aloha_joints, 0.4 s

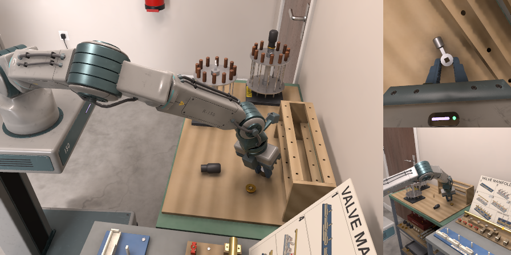R joints 39 69 50 80 -53 36 -31, 727 -76 30, 32 18 -93, 76 -64 14, 23. Torso joints 540. Camera 554 -733 691, -4 79 -61, 100 5 0
[0.686, 1.201, 0.867, 1.393, -0.921, 0.635, -0.549, 0.21, 0.540]

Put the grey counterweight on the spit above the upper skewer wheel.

[0.723, 1.172, 0.901, 1.430, -0.933, 0.655, -0.537, 0.00, 0.542]
